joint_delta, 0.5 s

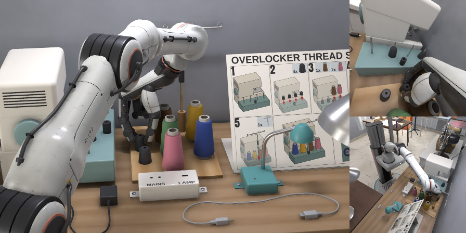R joints 8 58 49 4 96 -116, 745 18 37, -19 -4 -98, 27 96 -9, 22, tips 21 43 177, 34 84 179, 9 87 178, -14 57 94, -31 56 84. Torso joints 470. Base. Camera -580 -394 746, 88 21 -43, 23 -97 -1

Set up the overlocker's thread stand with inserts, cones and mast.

R499484500495510514483t501513496i499497498m500495497r500500493l501501493 B500500500
